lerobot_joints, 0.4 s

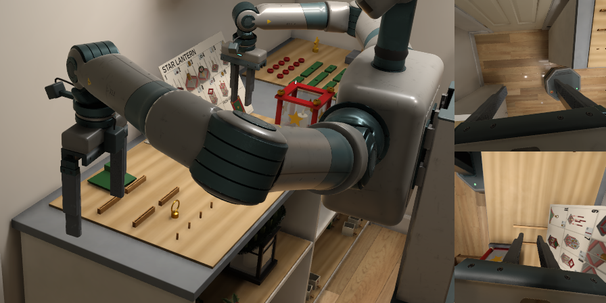R joints 86 73 -89 104 -94 90 131, 532 -507 199, -1 -6 -100, 99 -16 0, 37. L joints -7 112 18 118 114 -88 33, 427 476 391, 0 0 -100, 0 -100 0, 128. Torso joints 786. Base. Camera -131 1378 1068, 31 -83 -47, -92 -38 8
{"right_j1.pos": 86.2, "right_j2.pos": 72.8, "right_j3.pos": -88.7, "right_j4.pos": 104.2, "right_j5.pos": -94.4, "right_j6.pos": 90.3, "right_j7.pos": 130.7, "right_grip.pos": 29, "left_j1.pos": -7.5, "left_j2.pos": 112.3, "left_j3.pos": 18.4, "left_j4.pos": 117.8, "left_j5.pos": 114.2, "left_j6.pos": -88.4, "left_j7.pos": 32.5, "left_grip.pos": 100, "t1.pos": 785.9, "forward.pos": 0.0, "left.pos": 0.0, "turn_left.pos": 0.0}

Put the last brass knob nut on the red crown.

{"right_j1.pos": 84.4, "right_j2.pos": 57.8, "right_j3.pos": -90.5, "right_j4.pos": 102.8, "right_j5.pos": -98.7, "right_j6.pos": 87.2, "right_j7.pos": 109.3, "right_grip.pos": 29, "left_j1.pos": -7.3, "left_j2.pos": 112.2, "left_j3.pos": 18.4, "left_j4.pos": 117.8, "left_j5.pos": 114.2, "left_j6.pos": -88.5, "left_j7.pos": 32.5, "left_grip.pos": 100, "t1.pos": 785.4, "forward.pos": -0.2, "left.pos": 0.0, "turn_left.pos": 0.0}
